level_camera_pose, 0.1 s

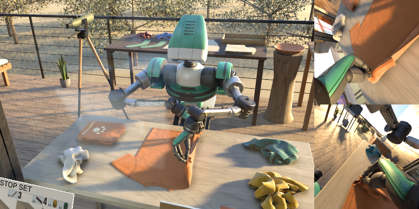R 202 889 1443, 27 96 -10, 91 -29 -29, 0, tips 14 44 124, 22 54 126, 2 49 126, -12 47 122, -28 49 109. L 100 830 1103, 19 89 -41, 90 -33 -30, 0, tips 17 -44 125, 22 -57 127, 3 -49 126, -12 -47 122, -28 -49 109. Base. Camera 1733, -2 45 89, 100 4 0
R551722611527596490591471471000t500500500i500500500m500500500r500500500l500500500 L525707526519589459590467470000t500500500i500500500m500500500r500500500l500500500 B500500500

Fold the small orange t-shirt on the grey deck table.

R550722611530595489590468471000t506538477i496476488m504488493r500501500 L522707526522588457588464471000t501479491i498515494m501508495
